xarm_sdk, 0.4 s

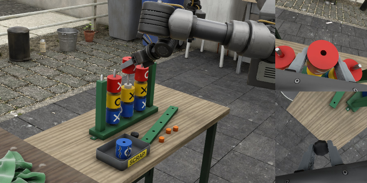R 445 -233 328, 0 0 -100, 75 66 0, 29. L 609 115 268, 78 -23 -57, -29 -96 0, 57. Base. Camera 56 1536 783, 31 -87 -38, -93 -36 6
right.set_servo_cartesian([444.6, -232.8, 328.4, 180.0, 0.0, 131.6])
right.set_gripper_position(226)
left.set_servo_cartesian([609.5, 114.8, 268.2, -179.5, -54.9, -17.1])
left.set_gripper_position(442)
base.move(0.0, 0.0, 0.0)

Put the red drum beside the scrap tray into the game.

right.set_servo_cartesian([444.7, -232.6, 328.4, 180.0, 0.0, 131.6])
right.set_gripper_position(141)
left.set_servo_cartesian([609.2, 115.6, 213.8, -179.7, -55.0, -17.0])
left.set_gripper_position(346)
base.move(-0.1, 0.0, 0.0)
